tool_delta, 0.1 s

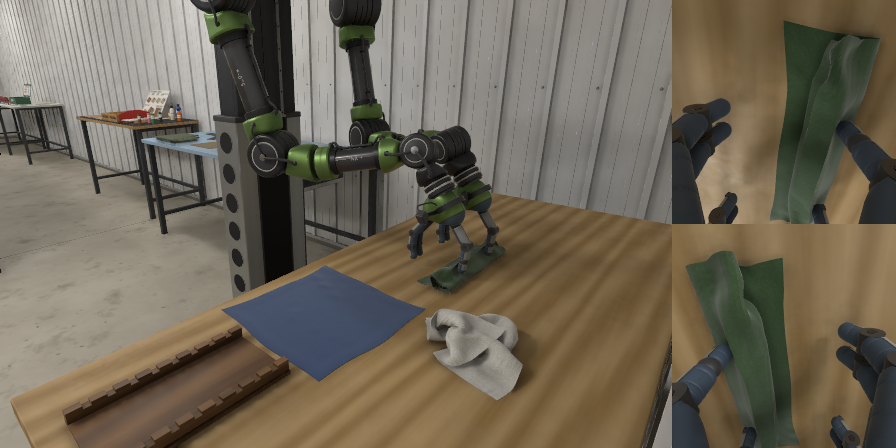R 220 386 844, -2 100 2, -73 -3 69, 95, tips 0 -57 146, 12 55 147, -12 55 147. L 305 387 935, -3 100 2, 73 3 -68, 95, tips 0 57 146, 12 -55 147, -12 -56 147. Base. Camera 1279, 0 34 94, 100 1 0

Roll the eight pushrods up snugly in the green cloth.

R500506499500500500500t500500500i500500500m500500500 L499494498500500500499t500499500i500499500m500500500 B500500500
